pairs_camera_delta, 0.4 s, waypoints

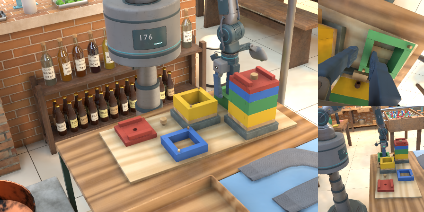R 270 -54 1617, 5 85 53, 88 -29 38, 34. Camera 879, -5 -85 -52

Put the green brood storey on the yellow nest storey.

position x=+0 y=+21 z=+13 rotation rx=-0.1 ry=+0.1 rz=+0.0
